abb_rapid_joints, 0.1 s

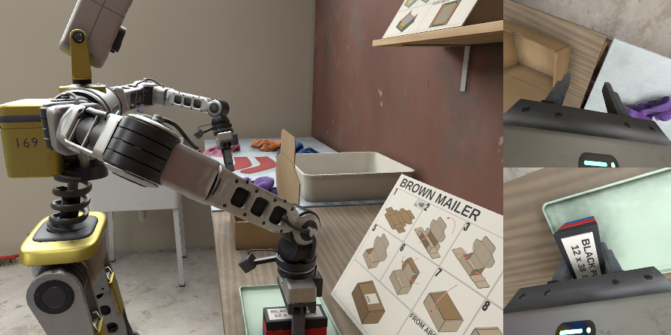R joints 92 64 -123 84 95 -59 24, 435 -422 18, 0 0 -100, 10 99 0, 46. L joints 102 72 -110 107 99 -66 31, 431 302 150, 13 -25 -96, 3 97 -25, 60. Torso joints 477. Base. Camera 227 -1051 484, 20 95 -23, 98 -20 0
T_ROB_R: MoveAbsJ [92.1,64.2,-123.4,84.4,94.6,-58.9,24.5], vmax, fine, tool0;
T_ROB_R: g_MoveTo 45.8;
T_ROB_L: MoveAbsJ [101.9,72.2,-109.9,107.4,99.4,-66.1,31.3], vmax, fine, tool0;
T_ROB_L: g_MoveTo 60.0;
Set_torso [476.6];
Set_base [0.0,0.0,0.0];

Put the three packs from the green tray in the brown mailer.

T_ROB_R: MoveAbsJ [94.0,64.8,-123.0,86.9,93.7,-61.0,26.4], vmax, fine, tool0;
T_ROB_R: g_MoveTo 43.1;
T_ROB_L: MoveAbsJ [101.9,72.3,-109.9,107.4,99.4,-66.1,31.2], vmax, fine, tool0;
